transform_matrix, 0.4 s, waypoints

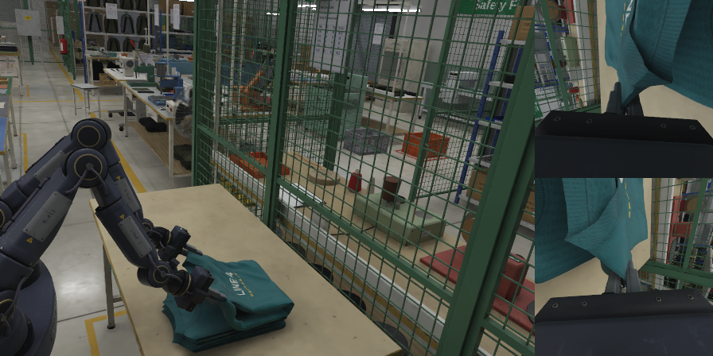R 603 -135 164, 82 2 -57, 57 2 82, 6. L 604 115 162, 82 3 -57, -57 -2 -82, 7. Base. Camera 273 -1042 904, 41 84 -35, 91 -41 8
right matrix: -0.030 0.572 0.820 0.603 1.000 0.022 0.022 -0.135 -0.006 0.820 -0.572 0.164; gripper: 0.006
left matrix: 0.038 -0.568 0.822 0.604 -0.999 -0.024 0.030 0.115 0.002 -0.822 -0.569 0.162; gripper: 0.007
base: 0.000 0.000 0.000

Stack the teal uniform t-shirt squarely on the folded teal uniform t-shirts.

right matrix: -0.030 0.535 0.844 0.579 1.000 0.023 0.021 -0.134 -0.008 0.844 -0.536 0.131; gripper: 0.005
left matrix: 0.037 -0.529 0.848 0.579 -0.999 -0.022 0.030 0.116 0.003 -0.848 -0.529 0.130; gripper: 0.000
